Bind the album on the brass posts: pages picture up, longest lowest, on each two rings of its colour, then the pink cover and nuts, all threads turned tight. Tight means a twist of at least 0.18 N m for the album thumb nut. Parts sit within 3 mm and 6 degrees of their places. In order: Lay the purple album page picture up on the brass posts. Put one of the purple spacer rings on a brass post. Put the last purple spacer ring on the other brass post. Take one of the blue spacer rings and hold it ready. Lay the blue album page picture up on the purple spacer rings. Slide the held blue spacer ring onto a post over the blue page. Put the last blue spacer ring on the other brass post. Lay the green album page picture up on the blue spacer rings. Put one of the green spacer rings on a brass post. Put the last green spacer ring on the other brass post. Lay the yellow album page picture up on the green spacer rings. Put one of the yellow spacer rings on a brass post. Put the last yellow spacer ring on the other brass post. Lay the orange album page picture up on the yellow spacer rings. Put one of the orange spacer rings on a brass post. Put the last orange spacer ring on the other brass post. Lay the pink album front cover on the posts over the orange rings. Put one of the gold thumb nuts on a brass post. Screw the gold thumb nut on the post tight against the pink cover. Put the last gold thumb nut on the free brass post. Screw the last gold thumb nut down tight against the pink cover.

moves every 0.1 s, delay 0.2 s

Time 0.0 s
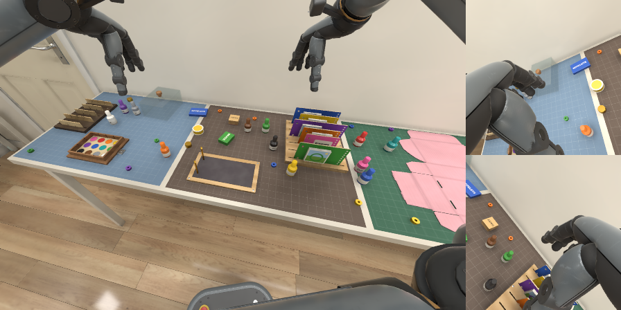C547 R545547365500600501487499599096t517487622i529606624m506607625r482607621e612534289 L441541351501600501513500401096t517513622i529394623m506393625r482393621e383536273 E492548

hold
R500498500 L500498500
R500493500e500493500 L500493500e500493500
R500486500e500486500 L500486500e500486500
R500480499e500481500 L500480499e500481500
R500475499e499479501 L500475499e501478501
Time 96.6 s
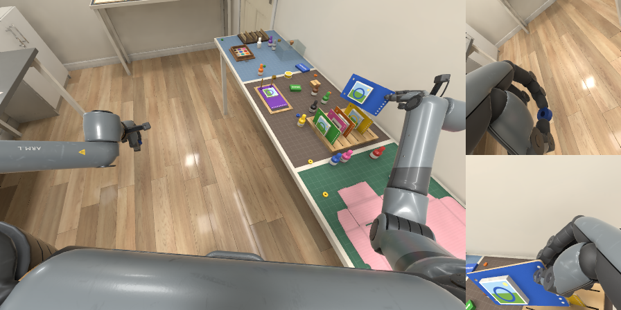C555 R642601385460551576591512540000t517542622i524556624m506555624r487542556e591603268 L413624351500600500544500410005t516469607i525440609m506455565r487458558e378528267 E504556

R438493501482489516500
R438496500482489515500
R438498499482489515500
R438500499482489515500
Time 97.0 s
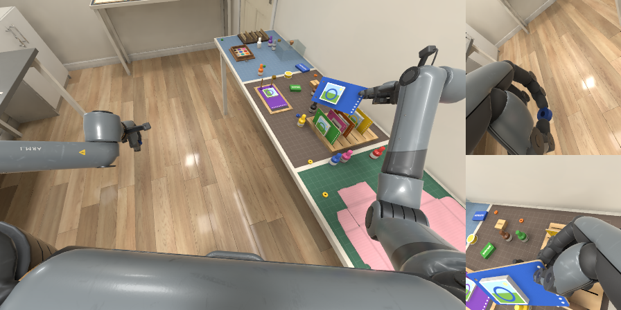C555 R612596385436557551577546545000t517542622i524556624m506555624r487542556e588599276 L413624351500600500544500410005t516469607i525440609m506455565r487458558e377528267 E504556

R438502498482489515500
R438505498483489515500
R438507497483489515500e482493517
R437508496483489515500e492493512
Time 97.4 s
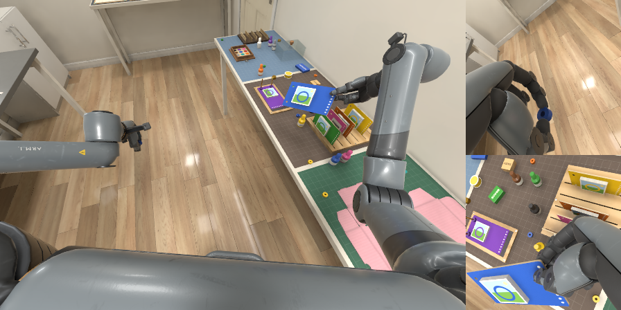C555 R586596383418552526558572538000t517542622i524556624m506555624r486542556e582596285 L413624351500600500544500410005t516469607i525440609m506455565r487458558e377528267 E504556

R438509495483490515500e503492507
R440512494483490514500e508490506
R441514494483490514500e507488507
R441514494483491514500e504486510
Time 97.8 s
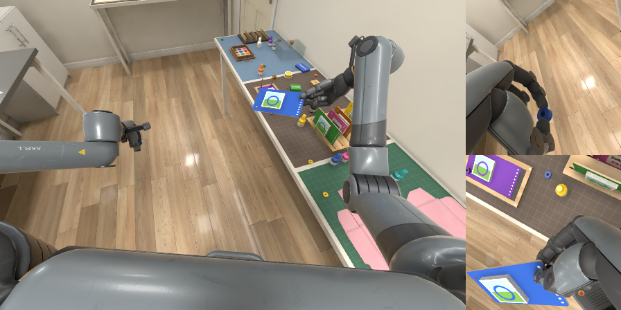C555 R559598380407536502535590525000t517542622i524556624m506555624r487542556e578593290 L413624351500600500544500410005t516469607i525440609m506455565r487458558e378528267 E504556

R445516495484492514500e497488511
R462520496489495510500e492495508
R480522498495497505500i499482491m500485491r500501500
R493515499498499502500
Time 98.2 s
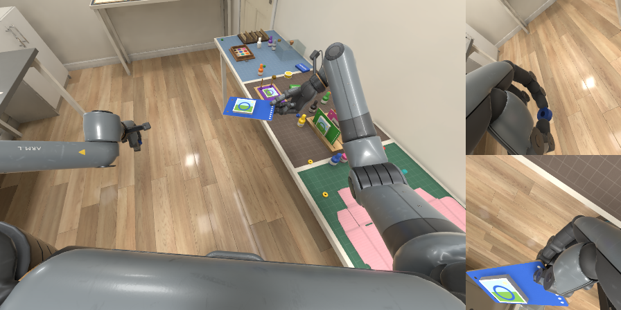C555 R534604377403515482515599505000t517542622i524556624m506555624r487542556e579588294 L413624351500600500544500410005t516469607i525440609m506455565r487458558e377528267 E504556

hold
R500500500
hold
hold
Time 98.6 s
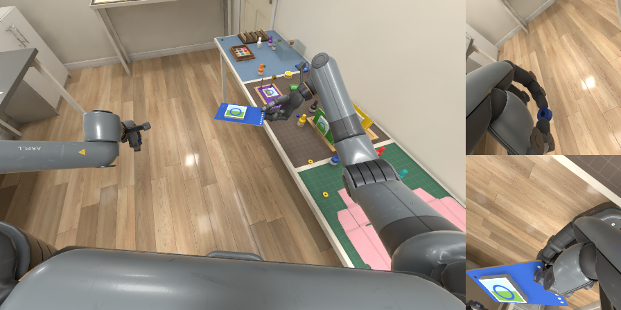C555 R528610376403510479510599500000t517542622i524556624m506555624r486543556e576588295 L413624351500600500544500410005t516469607i525440609m506455565r487458558e377528267 E504556

B503500501
B508500503
B514500505
Lt502497500i500505498 B519500508
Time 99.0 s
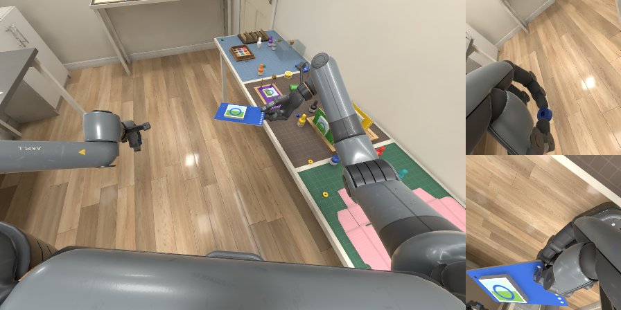C555 R528610376403510479510599500000t517542622i524556624m506555624r486543556e576588295 L413624351500600500544500410005t516469607i525440609m506455565r487458558e378528267 E504556

B525500510
B530500512
B535501514
B540501516
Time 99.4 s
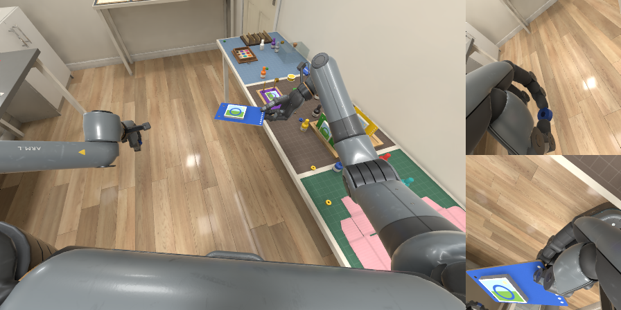C555 R528610376403510479510599500000t517542622i524556624m506555624r486543556e576588295 L413624351500600500544500410005t517470608i525441609m506455565r487458558e377528267 E504556

B545501516
B549501515
B553501518
B557501520
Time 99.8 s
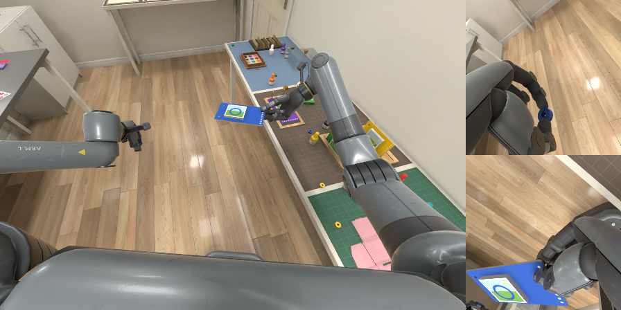C555 R528610376403510479510599500000t517542622i524556624m506555624r486543556e576588295 L413624351500600500544500410006t518470608i525441609m506455565r487458558e378528267 E504556

B561501521
R499500501 B563501522
B566502523
B568502524
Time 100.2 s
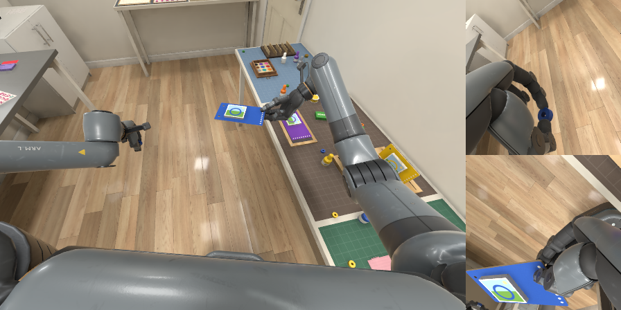C555 R528610376403510479510599500000t517542622i524556624m506555624r486543556e576588295 L413624351500600500544500410006t518470608i525441609m506455565r487458558e377528267 E504556

B570502524
L499500500 B571501523
B572502524
B573502525
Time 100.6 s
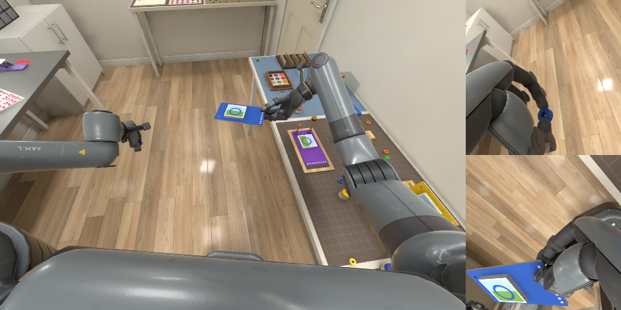C555 R528610376403510479510599500000t517542622i524556624m506555624r486543556e576588295 L413624351500600500544500410006t518470608i525441609m506455565r487458558e377528267 E504556

B572502525
Lt500496498i500503498 B571502523
B570502524
B570502524
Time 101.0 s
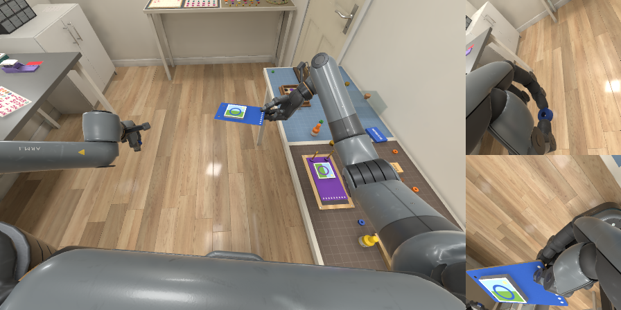C555 R528610376403510479510599500000t517542622i524556624m506555624r486543556e576588295 L412624351500600500544500410006t518470608i525441609m506455565r487458558e377528266 E504556

B567501522
B565501521
B562501522
B560501522
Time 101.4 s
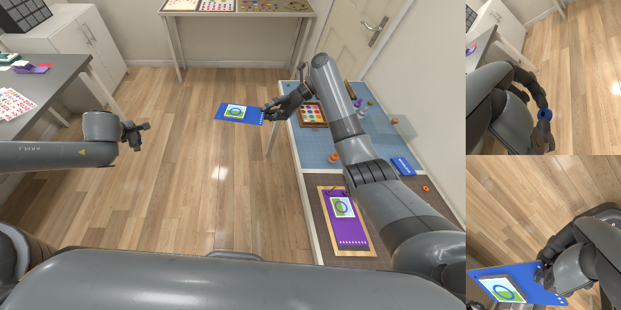C555 R528610376403510479510599500000t517542622i524556624m506555624r486543556e576588295 L412624351500600500544500410005t517470607i525441609m506455565r487458558e377528266 E504556

B556501520
B552501518
L501500499 B548501517
B543501515
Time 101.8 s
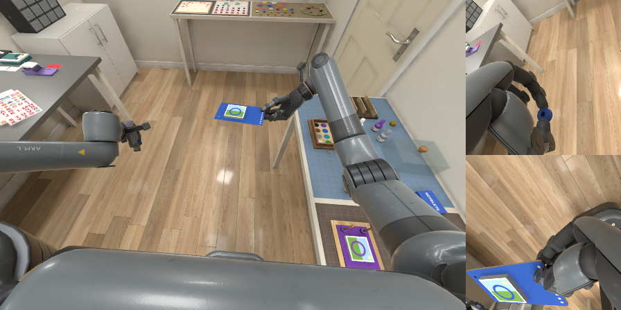C555 R528610376403510479510599500000t517542622i524556624m506555624r486543556e576588294 L412624351500600500544500410005t517470607i525440609m506455565r487458558e377528266 E504556

L500499499 B538501513
B534501511
B529501509
B523500506
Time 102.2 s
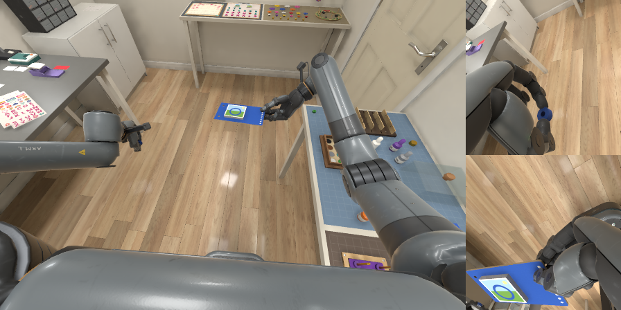C555 R528610376403510479510599500000t517542622i524556624m506555624r486543556e576588294 L413624351500600499544500410005t517470607i525440609m506455565r487458558e377528266 E504556

B518500504
R501499498 B512500504
B506500504
B502500501
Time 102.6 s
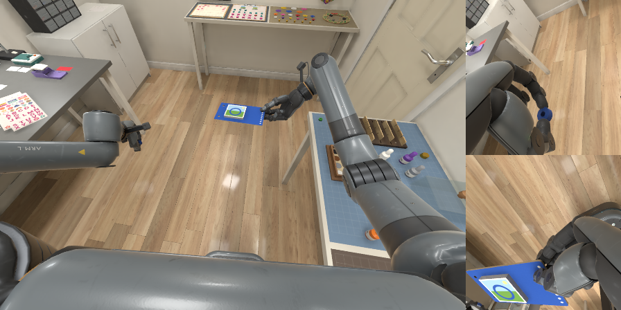C555 R528610376403510479510599500000t517542622i524556624m506555624r486543556e576588294 L413624351500600499544500410005t517470607i525440609m506455565r487458558e378528266 E504556

Rt505528486i498481491m500485492 B500500495
B500500487
B500500479
L502500501 B500500471
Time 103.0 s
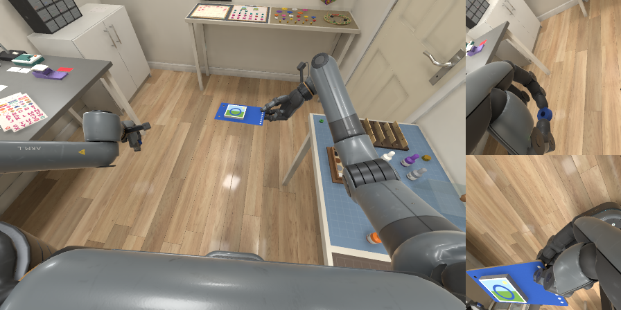C555 R528610376403510479510599500000t517542622i524556624m506555624r486543556e577588295 L413624351500600500544500410005t517470607i525440609m506455565r487458558e378528267 E504556

R502500500 L502500501 B500500464
B500500457
B500500452
B500500447
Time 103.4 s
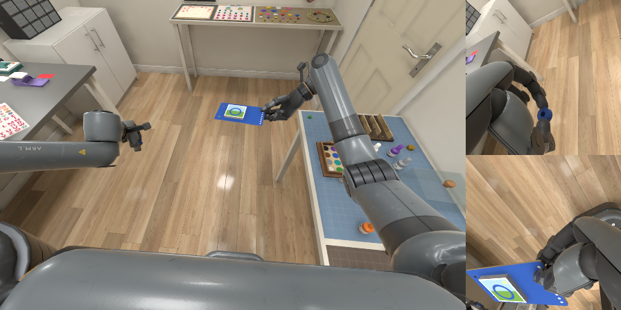C555 R528610376403510479510599500000t517542622i524556624m506555625r486543556e576588295 L413624351500600500544500410005t517470607i525440609m506455565r487458558e378528267 E504556

R501500500 L501500500 B500500441
L501500501 B500500436
B500500431
B500500427
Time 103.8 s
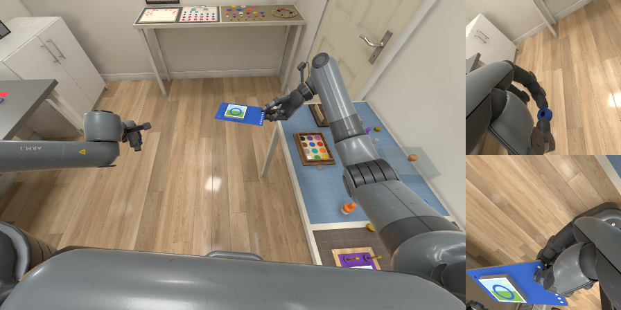C555 R529610376403510479510599500000t517542622i524556624m506555625r486543556e577588295 L413624351500600500544500410005t517470607i525441609m506455565r487458558e378528267 E504556

R501499499 B500500423
B500500420
B500500418
B500500416
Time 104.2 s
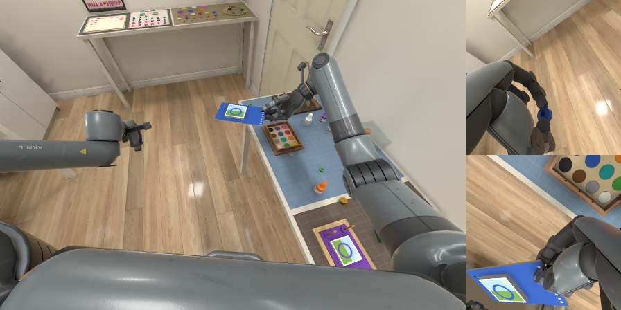C555 R529610376403510479510599500000t517542622i524556624m506555625r486543556e577588295 L413624352500600500544500410005t517470607i525441609m506455565r487458558e378528267 E504556

L501499500 B500500415
B500500413
B500500414
L500500499 B500500415
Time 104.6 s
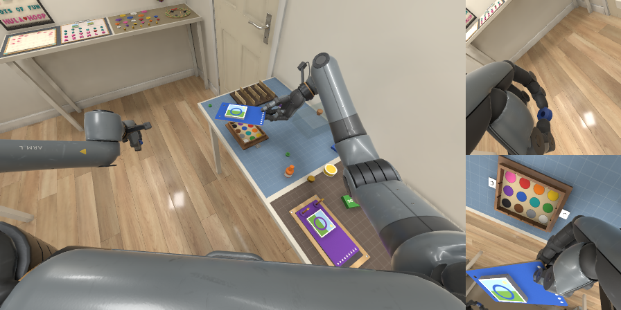C555 R529610376403510479510599500000t517542622i524556624m506555625r486543556e577588295 L413624352500600500544500410005t517470607i525441609m506455565r487458558e378528267 E504556

B500500417
B500500418
B500500421
B500500424
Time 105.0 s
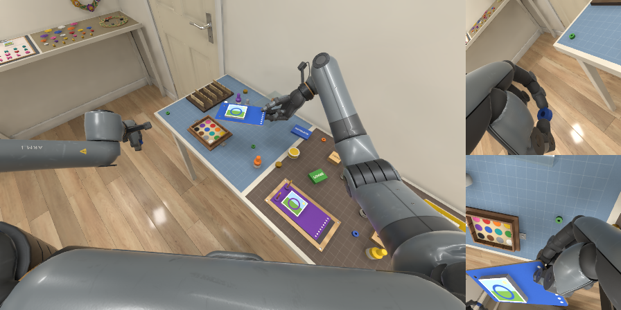C555 R529610376403510479510599500000t517542622i524556624m506555625r486543556e577588295 L413624352500600500544500410005t517470607i525441609m506455565r487458558e378528267 E504556

B500500428
B500500432
B501500437
B501500443
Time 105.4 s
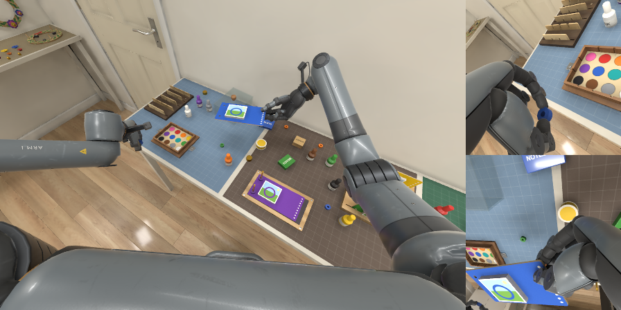C555 R529610376403510479510599500000t517542622i524556624m506555625r486543556e577588295 L413624352500600500544500410005t517470607i525441609m506455565r487458558e378528267 E504556

R499500500 L499500499 B500500448
B500500454
B500500461
B500500468
